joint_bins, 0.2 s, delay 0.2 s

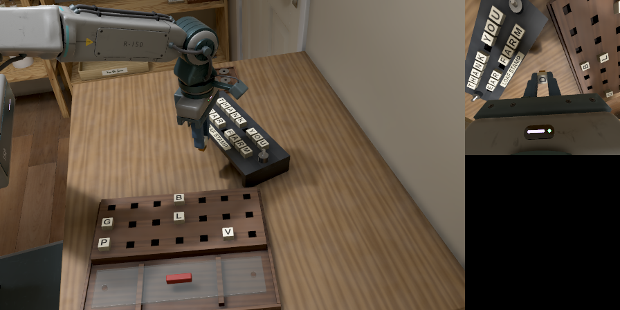R joints -120 -61 -114 89 -59 70 53, 587 -212 106, -1 0 -100, -59 -81 1, 19. Torso joints 556. Camera 448 -896 697, 21 70 -68, 95 -31 -2

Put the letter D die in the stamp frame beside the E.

105 131 120 123 135 126 182 21 128
